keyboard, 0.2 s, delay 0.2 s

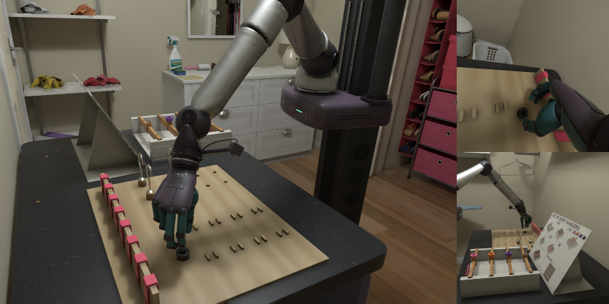R -79 420 575, 0 100 0, -23 0 -97, 42, tips 15 18 124, 24 75 125, 6 75 125, -10 40 66, -21 40 59. Base. Camera 1223, 1 37 93, 100 -3 0

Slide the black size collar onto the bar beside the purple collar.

> f14 w1 x1
